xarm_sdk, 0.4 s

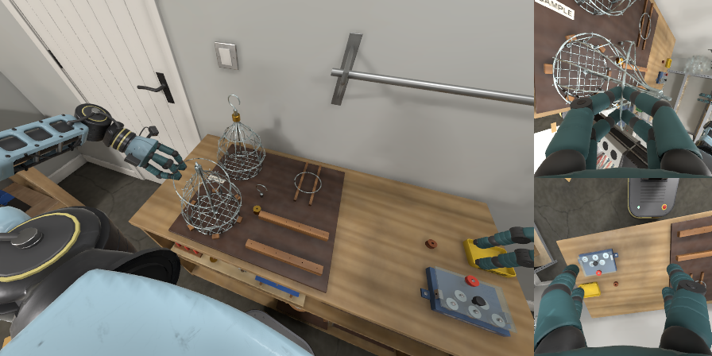R 387 -273 349, 0 0 -100, 0 100 0, 112, tips 19 -66 131, 19 66 131, -19 66 131, -19 -66 131. L 322 453 240, 29 -69 -67, 27 -61 74, 0, tips 19 4 130, 19 -5 130, -19 -7 130, -19 4 129. Base. Head 30 50. Camera 118 40 664, 56 32 -77, 50 -87 0
right.set_servo_cartesian([386.5, -272.6, 349.0, 180.0, -0.1, -180.0])
right.set_gripper_position(850)
right.move_thumb(18.6, -65.9, 131.1)
right.move_index(18.6, 65.7, 131.2)
right.move_middle(-18.6, 65.7, 131.2)
right.move_ring(-18.6, -65.7, 131.2)
left.set_servo_cartesian([322.1, 452.7, 239.5, 131.9, 0.3, 23.2])
left.set_gripper_position(0)
left.move_thumb(18.6, 3.5, 130.0)
left.move_index(18.6, -5.5, 130.2)
left.move_middle(-18.6, -7.1, 130.4)
left.move_ring(-18.6, 3.6, 129.5)
base.move(0.0, 0.0, 0.0)
head.move(30.0, 50.0)

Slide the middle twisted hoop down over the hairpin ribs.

right.set_servo_cartesian([386.7, -273.1, 348.8, 180.0, -0.1, -180.0])
left.set_servo_cartesian([317.0, 464.7, 185.8, 128.4, 0.2, 23.6])
left.set_gripper_position(1)
left.move_thumb(18.6, -3.4, 126.7)
left.move_index(18.6, 5.5, 124.5)
left.move_middle(-18.6, 3.4, 125.0)
left.move_ring(-18.6, -5.6, 124.6)
base.move(-0.2, -0.1, 0.0)
